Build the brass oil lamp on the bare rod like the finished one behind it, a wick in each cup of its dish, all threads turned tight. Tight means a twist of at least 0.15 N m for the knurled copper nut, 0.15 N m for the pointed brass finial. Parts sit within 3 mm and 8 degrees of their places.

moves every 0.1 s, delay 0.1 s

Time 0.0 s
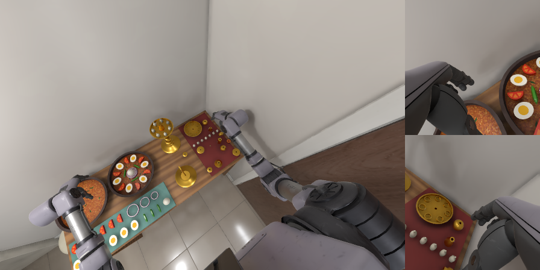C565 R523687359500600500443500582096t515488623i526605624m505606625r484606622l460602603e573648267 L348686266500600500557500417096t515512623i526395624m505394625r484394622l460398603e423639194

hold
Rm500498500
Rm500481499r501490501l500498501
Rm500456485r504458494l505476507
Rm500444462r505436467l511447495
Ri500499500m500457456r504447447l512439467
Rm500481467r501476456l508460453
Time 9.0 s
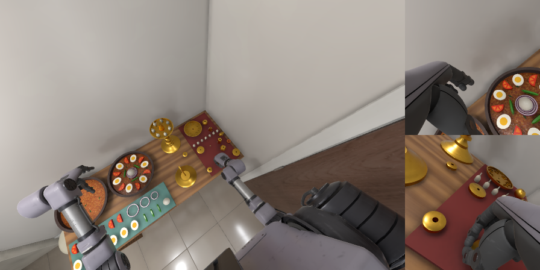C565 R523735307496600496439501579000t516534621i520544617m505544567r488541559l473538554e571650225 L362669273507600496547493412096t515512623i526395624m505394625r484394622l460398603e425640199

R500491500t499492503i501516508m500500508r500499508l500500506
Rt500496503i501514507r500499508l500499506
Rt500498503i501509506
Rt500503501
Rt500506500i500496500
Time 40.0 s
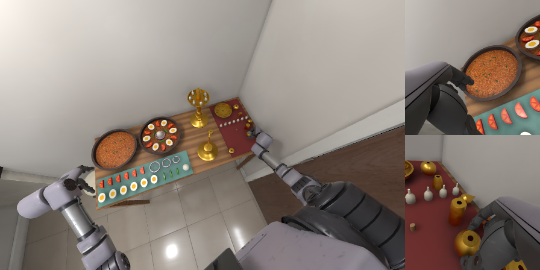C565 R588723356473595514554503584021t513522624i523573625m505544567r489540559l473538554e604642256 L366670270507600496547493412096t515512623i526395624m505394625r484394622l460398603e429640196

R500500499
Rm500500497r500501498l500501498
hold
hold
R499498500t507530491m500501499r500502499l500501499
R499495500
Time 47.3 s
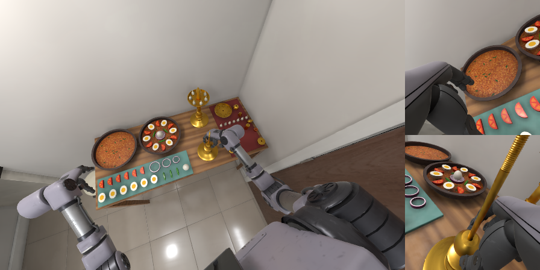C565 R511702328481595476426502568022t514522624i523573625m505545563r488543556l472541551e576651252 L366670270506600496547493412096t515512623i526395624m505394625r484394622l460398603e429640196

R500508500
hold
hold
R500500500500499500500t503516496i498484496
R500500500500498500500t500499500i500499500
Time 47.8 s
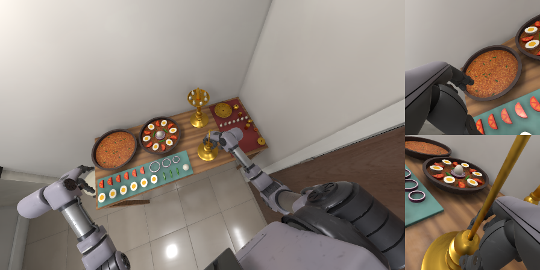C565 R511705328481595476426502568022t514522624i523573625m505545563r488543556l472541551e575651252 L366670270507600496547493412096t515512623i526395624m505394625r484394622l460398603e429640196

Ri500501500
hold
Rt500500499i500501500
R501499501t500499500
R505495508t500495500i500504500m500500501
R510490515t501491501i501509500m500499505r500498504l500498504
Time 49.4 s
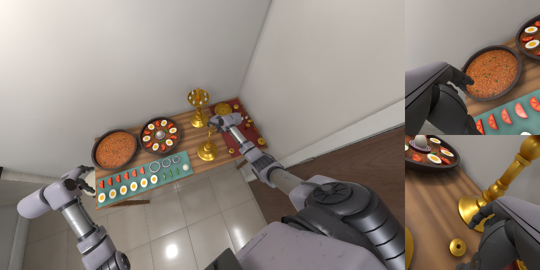C565 R520715367493599493427500569039t515510624i524583626m505544574r489540566l473537559e564642282 L366670270506600496547494412096t515512623i526395624m505394625r484394622l460398603e429640196

R500505506502500499500
hold
hold
hold
R496508495500501500500t500501500i500498500
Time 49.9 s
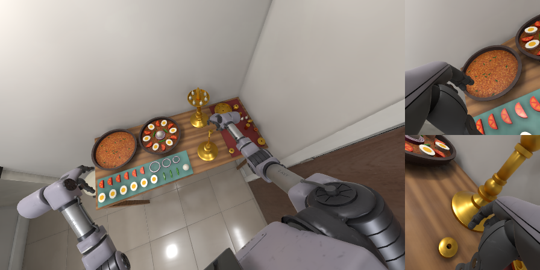C565 R520717370494600495427499569039t515510624i524583626m505544574r489540566l473537559e562642284 L366670270507600496547493412096t515512623i526395624m505394625r484394622l460398603e429640196

R492516490t500504500i499495500
R492520489
R495519493t500504500i499495500
R498514498t500503500i500496500
R499509500t500503500
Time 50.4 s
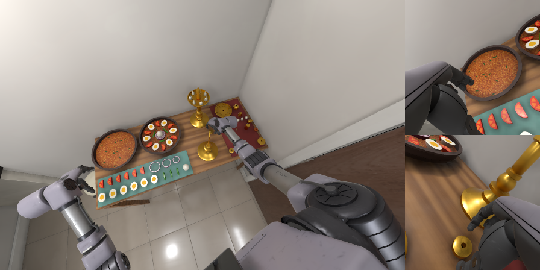C565 R517725366493600495428499569032t515514624i523578626m505544574r489540566l473537559e558642284 L366670270506600496547493412096t515512623i526395624m505394625r484394622l460398603e429640196

R499504500t500503500
Rt500504500i499495499m500500499
Rt501511499i499489498m500500497r500500498l500500498
Rt501515498i499485497r500500497
Rt500501500i500502501m500500501r500500501l500500501
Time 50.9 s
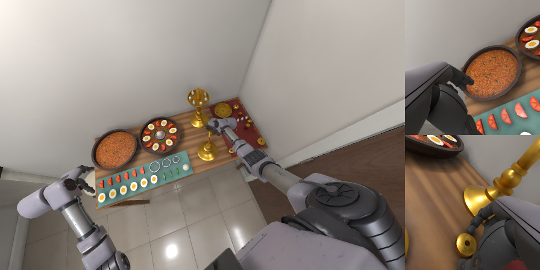C565 R517727366494600495428499569022t515520624i522569624m505544572r489540565l473537558e557641284 L366670270507600496547493412096t515512623i526395624m505394625r484394622l460398603e429640196

Rt500501500i500501501
Rt501509499i500493499m500499500r500501500l500501500
R500501499499500500500t501519496i498481495m500500497r500500497l500500497
Rt502522494i499480493
Rt502523494i498480493m500500497r500500497l500500498
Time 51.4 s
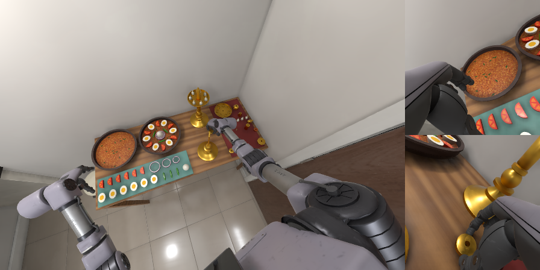C565 R517727366494600494428500569018t515522624i522567625m505543572r489541564l473538558e557641284 L366670270507600496547493412096t515512623i526395624m505394625r484394622l460398603e429640196

Rt503523494m500500497r500500497l500500498
Rm500500497l500500498
Rm500500497r500500497l500500498
Rt504522494m500500497l500501498
hold
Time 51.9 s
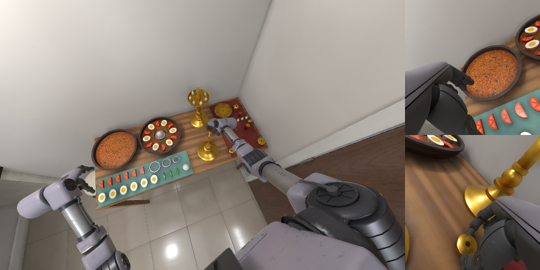C565 R517727366494600494428500569016t513523624i522566625m505543567r489540559l473538554e557641284 L366670270507600496547493412096t515512623i526395624m505394625r484394622l460398603e429640196

Rm500500497r500501498l500501498
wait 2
R500499500t505522494m500501499r500501499l500501499
R500496500
R500487501
R501476500
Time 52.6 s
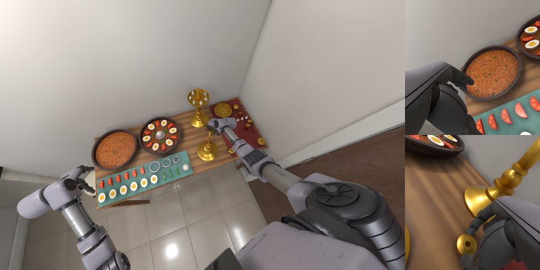C565 R517725366494600494428500569017t514523624i522566625m505544563r488542556l472540552e558642283 L366670270507600496547493412096t515512623i526395624m505394625r484394622l460398603e429640196

R501464497
R500453493
R499447487
R499445482
R499443477
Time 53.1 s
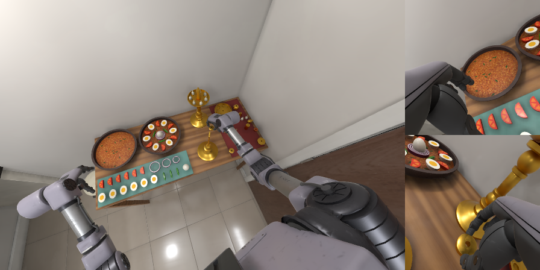C565 R516702361494600494428500569017t514523624i522566625m505544563r488542556l472540552e569647273 L366670270507600496547493412096t515512623i526395624m505394625r484394622l460398603e429640196

R500443475500500501500
R500445474
R499445472
R499444472
R500445473
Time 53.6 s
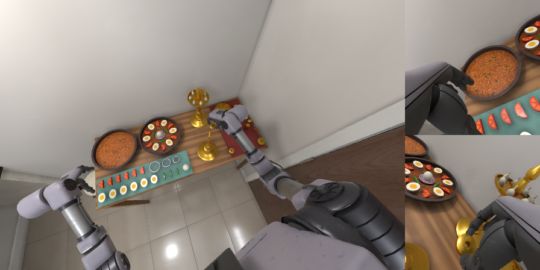C565 R516675349493600495428498570017t514523624i522566625m505544563r488542556l472540552e576648267 L366670270507600496547493412096t515512623i526395624m505394625r484394622l460398603e429640196

R500450475
R499458480t506522494i498480493m500501499r500501499l500501499
R499469486
R500483493
R500492497
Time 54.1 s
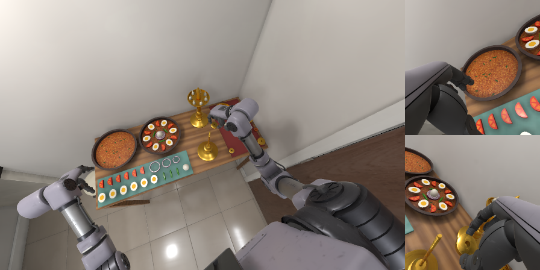C565 R516651337493600495428498570017t515523624i522566625m505545562r488543556l472540551e577648268 L366670270507600496547493412096t515512623i526395624m505394625r484394622l460398603e429640196

hold
hold
hold
R492499491
R486499482
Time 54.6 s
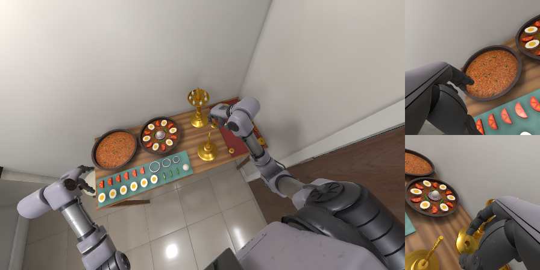C565 R516649336493600495428499569018t515523624i522566625m505545562r488543555l472541551e577647269 L366670270507600496547493412096t515512623i526395624m505394625r484394622l460398603e429640196

R484500480
R488501484
R494501491
R498502497
R500505501
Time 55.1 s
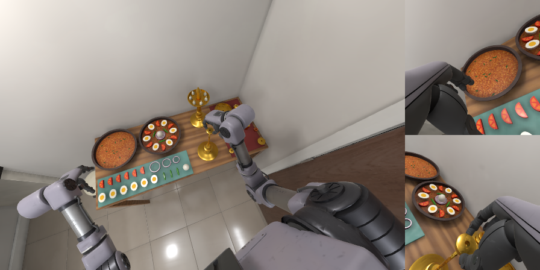C565 R510649328493600495428499569018t515523624i522566625m505545562r488543555l472541551e560651259 L366670270506600496547493412096t515512623i526395624m505394625r484394622l460398603e429640196

R500507501
R500505500
hold
hold
R500509500
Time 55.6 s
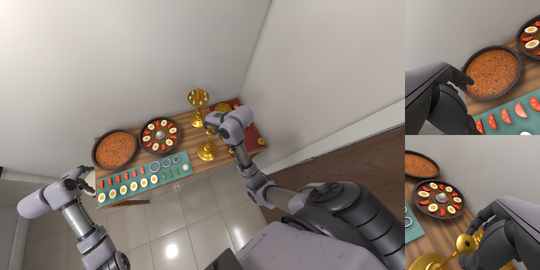C565 R510651328493600494428499569018t515523624i522566625m505545562r488543555l472541551e561651257 L366670270507600496547493412096t515512623i526395624m505394625r484394622l460398603e429640196

R500519500
R500524500
R500523500
R500519500
R500513500
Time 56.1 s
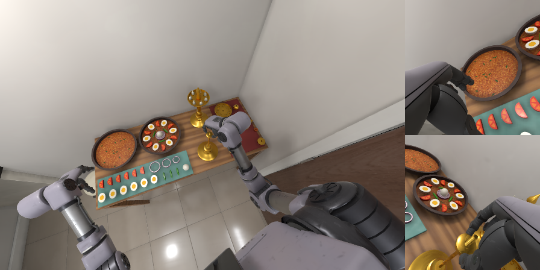C565 R510662328493600494428499569018t515523624i522566625m505545562r488543555l472541551e564652252 L366670270507600496547493412096t515512623i526395624m505394625r484394622l460398603e429640196

R500507500
hold
hold
Rt503522494
R500501500
R501509501495500504500
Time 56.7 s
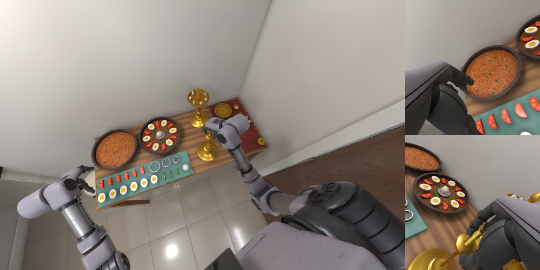C565 R510664328493600494428499569018t515523624i522566625m505545562r488543555l472541551e564652251 L366670270507600496547493412096t515512623i526395624m505394625r484394622l460398603e429640196

R501520502490500507500
R502528503491500506500
R501535501494500504500
R501539500
R501540501
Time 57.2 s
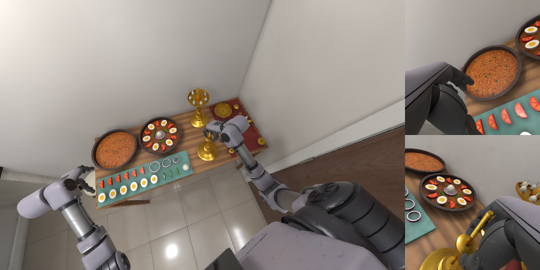C565 R510678328485597482428502569017t514523624i522566625m505545562r488543555l472541551e575651252 L366670270507600496547493412096t515512623i526395624m505394625r484394622l460398603e429640196

R500541500
R500538500
R500529500
R500519500
R500509501
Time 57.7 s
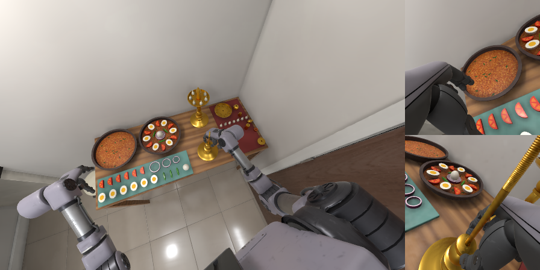C565 R510696328485597482428502569017t514523624i522566625m505545562r488543555l472541551e573652249 L366670270506600496547493412096t515512623i526395624m505394625r484394622l460398603e429640196

hold
hold
hold
R500500500500499501500t502512498i499490497
R500500500500498501500t500499500i500499500
Ri500501500
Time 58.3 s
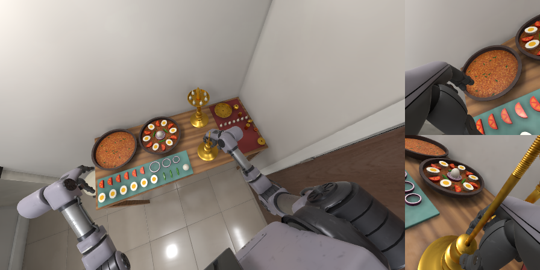C565 R510698328484597482427501568018t514523624i522567625m505545562r488543555l472541551e574652250 L366670270507600496547493412096t515512623i526395624m505394625r484394622l460398603e429640196

R501499502
R507494509t501500500i500501500
R514488517500502500500t500499500
R523487521499512500500t500495500i500505500m500500501r500500501
R532490520499524501500t500492500i501509500m500499505r500498505l500498504
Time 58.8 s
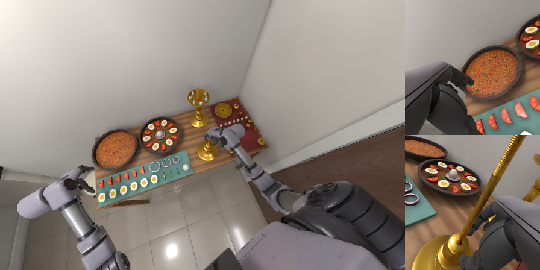C565 R513696332484597482427501569020t515521624i522568625m505545562r488543555l472541551e577651253 L366670270507600496547493412096t515512623i526395624m505394625r484394622l460398603e429640196

R546495522499532501500i501509500m500498507r500499505l500499504
R557498525498535502500m500498507r500499505l500499504
R562501527499535502500i500503500m500499507r500499505l500499505
R564505527500535502500m500500505r500499505
R562510526500534502500r500499504l500499504
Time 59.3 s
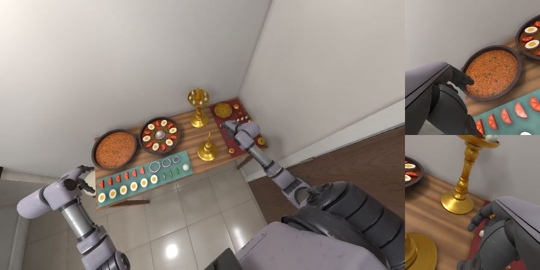C565 R539693345474596491475502597032t515514624i523578625m505543571r488541562l473539556e598644255 L366670270507600496547493412096t515512623i526395624m505394625r484394622l460398603e429640196

R562513526500534502500l500499502
R560517525500534502500
R560521524500535501500
R557525522501535501500
R551526520501533501500
